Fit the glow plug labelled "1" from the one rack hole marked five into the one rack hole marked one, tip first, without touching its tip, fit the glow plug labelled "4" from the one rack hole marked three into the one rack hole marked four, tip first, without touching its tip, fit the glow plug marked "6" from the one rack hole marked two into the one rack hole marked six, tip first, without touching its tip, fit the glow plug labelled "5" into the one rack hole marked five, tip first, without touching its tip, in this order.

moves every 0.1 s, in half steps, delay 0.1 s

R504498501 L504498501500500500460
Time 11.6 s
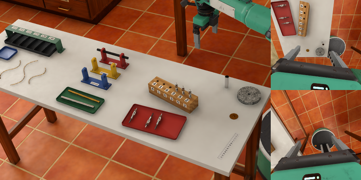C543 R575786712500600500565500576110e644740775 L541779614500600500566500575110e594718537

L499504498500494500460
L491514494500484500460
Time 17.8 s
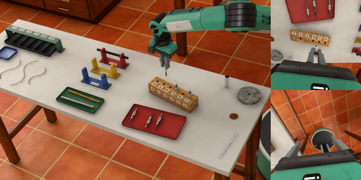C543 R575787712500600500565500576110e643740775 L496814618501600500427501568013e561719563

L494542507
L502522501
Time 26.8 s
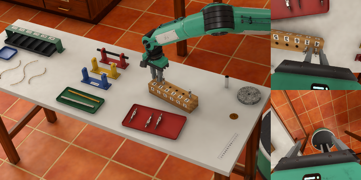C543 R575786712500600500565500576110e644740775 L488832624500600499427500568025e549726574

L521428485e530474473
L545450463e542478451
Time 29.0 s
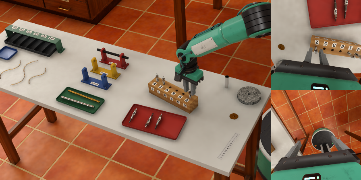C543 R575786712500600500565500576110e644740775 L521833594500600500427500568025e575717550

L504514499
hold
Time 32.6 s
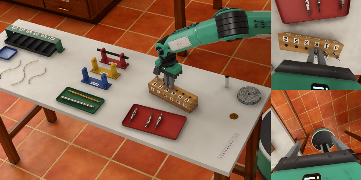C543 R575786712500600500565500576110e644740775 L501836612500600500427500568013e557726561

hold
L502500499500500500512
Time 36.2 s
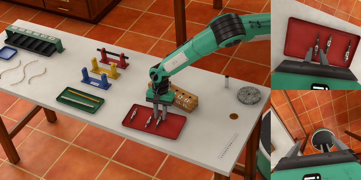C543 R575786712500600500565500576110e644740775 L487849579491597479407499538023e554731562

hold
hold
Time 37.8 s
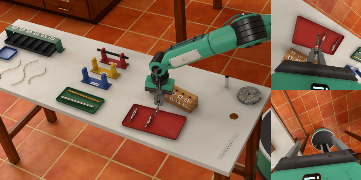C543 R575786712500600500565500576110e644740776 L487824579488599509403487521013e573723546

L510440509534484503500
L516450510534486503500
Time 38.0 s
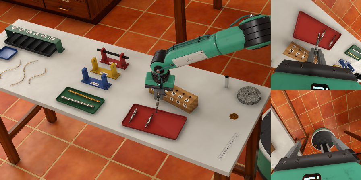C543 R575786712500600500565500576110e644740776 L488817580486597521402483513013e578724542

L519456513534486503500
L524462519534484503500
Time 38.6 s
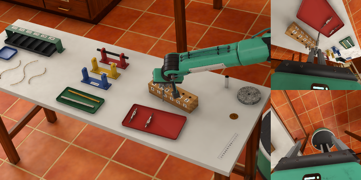C543 R575786712500600500565500576110e644740776 L495807585476582552403479488013e594734528

L539492531534486503500e548564459
L539496531534486503500e552566462
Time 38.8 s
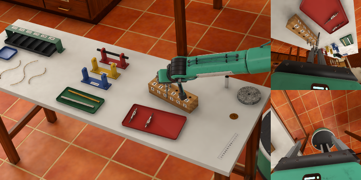C543 R575786712500600500565500576110e644740776 L499806589472574561404481480013e600740524

L540496529534484503500e551574466
L542496530534484503500e554578469
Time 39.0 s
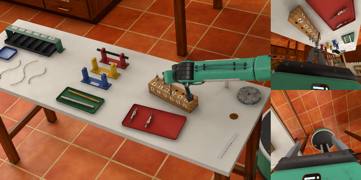C543 R575786712500600500565500576110e644740776 L503806592468565568406483472013e606747520

L542498530534484503500e555584473
L538504527534484503500e553590479
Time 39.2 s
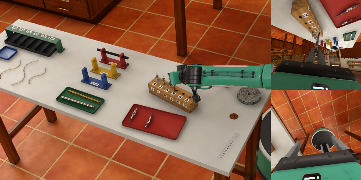C543 R575786712500600500565500576110e644740776 L507805595463556574408486464013e613756517

L533512525534486503500e548604484
L526528519534486503500e548620492
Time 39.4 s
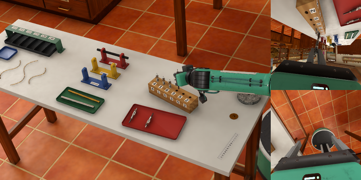C543 R575786712500600500565500576110e644740776 L511806598457546578410490457013e618767515

L519540513532486503500e541624503
L512544509526488503500e531606508
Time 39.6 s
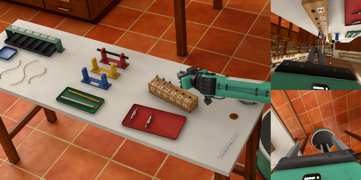C543 R575786712500600500565500576110e643740776 L513810600453535581413495451013e623780515

L505536503518492503500e520576510
L504520501508496500500e507536506
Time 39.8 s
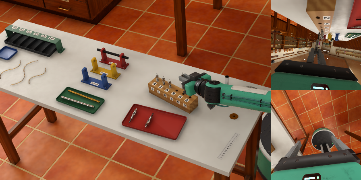C543 R575786712500600500565500576110e644740775 L514815601449527582415498447013e626789516

hold
hold
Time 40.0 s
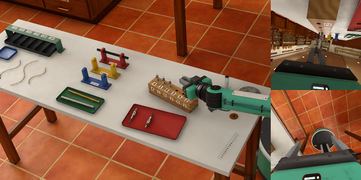C543 R575786712500600500565500576110e644740775 L514817601448525582416500446013e626790516

hold
L500508500
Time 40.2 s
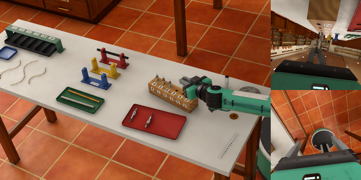C543 R575786712500600500565500576110e644740775 L514817601448525582415500447013e626790516

L500520500499500498500
L500532500
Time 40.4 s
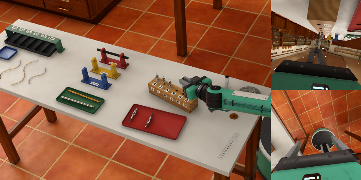C543 R575786712500600500565500576110e644740775 L514818601448526582415500447013e625791517

L502538499
L504540499
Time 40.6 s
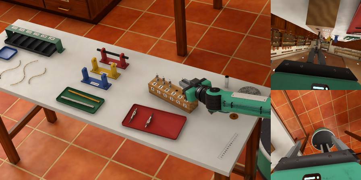C543 R575786712500600500565500576110e643740775 L513822601449526582415500447013e625793517

L504538499
L502534501
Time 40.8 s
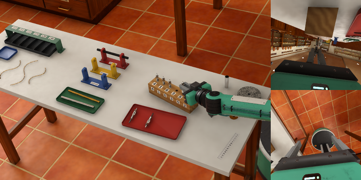C543 R575786712500600500565500576110e643740775 L514827600448526582416500446013e625796518

L502526501
L502512501
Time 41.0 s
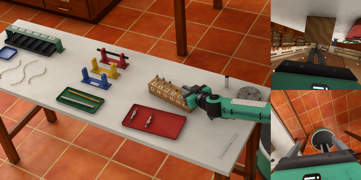C543 R575786712500600500565500576110e644740775 L513830601448526582415500447013e625798518

hold
hold
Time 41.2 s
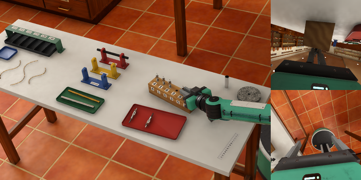C543 R575786712500600500565500576110e644740775 L513831601448526582416500447013e625798518

L502500501501500498512
hold
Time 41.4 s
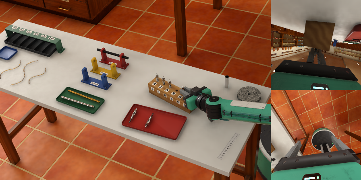C543 R575786712500600500565500576110e643740775 L513831601448526582416500446013e625798518

hold
hold
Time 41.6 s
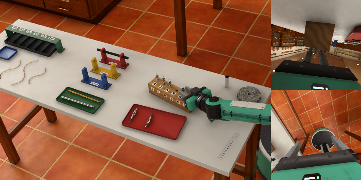C543 R575786712500600500565500576110e643740775 L513832601449526582416501446025e625798518

L504486499
L504470499
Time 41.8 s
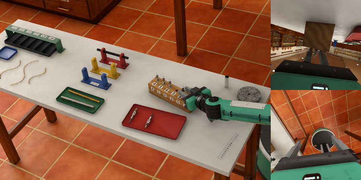C543 R575786712500600500565500576110e644740775 L513832601449526582416501446025e625797518

L505450497
L506432493
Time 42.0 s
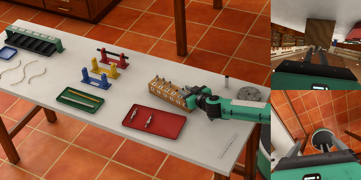C543 R575786712500600500565500576110e644740775 L514828600449526582416501446025e625794517

L512422485
L520418472
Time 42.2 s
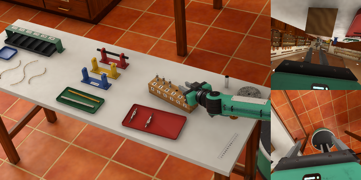C543 R575786712500600500565500576110e644740775 L514820599449527582415501447025e627789516

L523430469
L519448474
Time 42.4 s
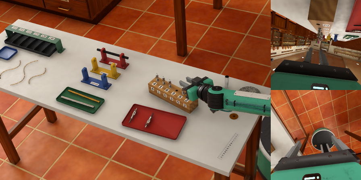C543 R575786712500600500565500576110e644740775 L516812596449527581416501446025e631785515

L512468487
hold
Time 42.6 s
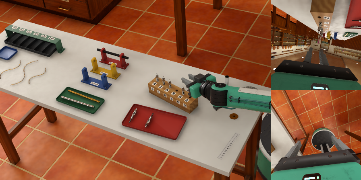C543 R575786712500600500565500576110e644740775 L518807594449527581416501446025e633784515

hold
hold
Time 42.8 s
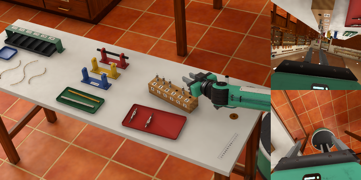C543 R575786712500600500565500576110e643740775 L518807593449527582416501447025e633784515

hold
hold
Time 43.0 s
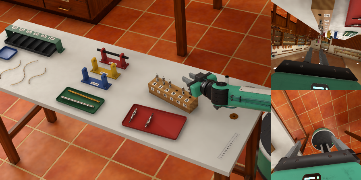C543 R575786712500600500565500576110e643740775 L518807593449526582415501447025e633784515

hold
hold
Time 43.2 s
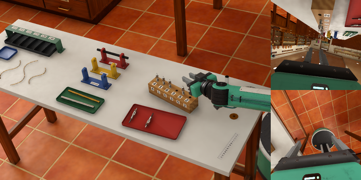C543 R575786712500600500565500576110e643740775 L518807593449526582415501447025e633784515

hold
hold
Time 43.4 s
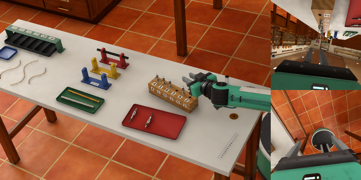C543 R575786712500600500565500576110e643740775 L518807593449526582415501447025e633784515

hold
hold
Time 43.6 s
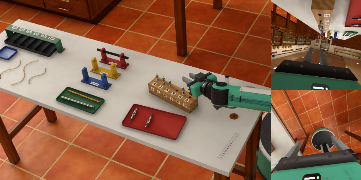C543 R575786712500600500565500576110e644740775 L518807593449526582415501447025e633784515

done
